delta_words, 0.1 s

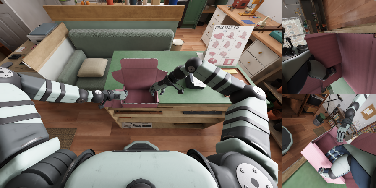R 105 522 333, 0 100 0, -100 0 -5, 36, tips 13 15 104, 20 63 105, 3 63 105, -10 64 102. L -122 557 357, 11 66 74, -98 -7 21, 0, tips 13 -32 104, 17 -42 105, 4 -40 105, -10 -42 100. Base. Head 0 57. Camera 1441, 0 84 54, 100 0 0

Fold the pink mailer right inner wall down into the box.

R right 8 up 25 tipright 1 open 1t500499500i499500500m500500500r500500500 L left 1 down 3 tipaway 0 open 1t500475488i499515491m501511493r500500500 B500500500
